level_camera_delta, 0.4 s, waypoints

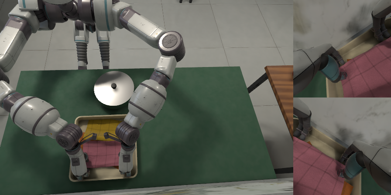R -260 1022 82, 0 100 6, 6 6 -100, 31, tips 21 32 153, 30 84 155, 6 83 154. L -57 1024 97, 0 100 6, -6 -6 100, 31, tips 21 -32 153, 30 -84 154, 6 -84 154. Base. Camera 1850, 5 90 42, 100 -5 0

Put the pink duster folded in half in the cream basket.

R499504499500500500499t500502500i500499500m500501501 L500503499499500500499t500499500i500500500m500501500 B500500500
